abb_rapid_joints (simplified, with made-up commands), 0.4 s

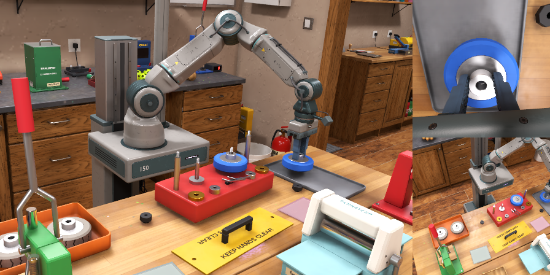R joints -73 45 -49 95 39 58 4, 475 350 75, 0 0 -100, 12 -99 0, 32. Torso joints 539. Base. Camera 1319 -788 599, -72 61 -33, 63 77 7
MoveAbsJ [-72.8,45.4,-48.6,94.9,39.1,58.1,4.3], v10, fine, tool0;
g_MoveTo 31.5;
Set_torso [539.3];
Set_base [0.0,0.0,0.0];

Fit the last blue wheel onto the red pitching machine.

MoveAbsJ [-73.7,42.4,-50.9,94.5,36.4,60.7,6.7], v100, fine, tool0;
g_MoveTo 0.0;
